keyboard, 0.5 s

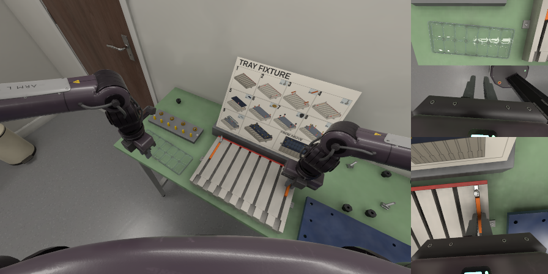R 316 616 225, 0 100 0, 87 0 -50, 8. L -218 533 312, 0 100 0, 82 0 -57, 18. Base. Head 0 54. Camera 670, 0 81 58, 100 0 0

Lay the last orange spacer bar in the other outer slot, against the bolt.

R> a1 z10
